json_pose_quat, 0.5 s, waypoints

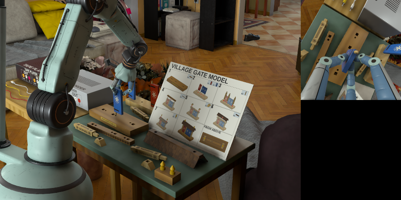R 439 110 151, 5 44 -90, 98 -21 -5, 11, tips 0 -16 147, 10 7 145, -10 6 145. Base. Camera -877 -978 812, 76 53 -38, 57 -82 -1
{"arm": {"position": [0.439, 0.110, 0.151], "rotation": [0.161, -0.761, -0.608, -0.160], "gripper": 0.011, "thumb": [0.000, -0.016, 0.147], "index": [0.010, 0.007, 0.145], "middle": [-0.010, 0.006, 0.145]}, "base": [0.000, 0.000, 0.000]}

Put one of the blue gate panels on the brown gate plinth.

{"arm": {"position": [0.440, 0.110, 0.139], "rotation": [0.162, -0.759, -0.611, -0.158], "gripper": 0.000, "thumb": [0.000, -0.006, 0.142], "index": [0.009, 0.001, 0.143], "middle": [-0.008, -0.001, 0.142]}}
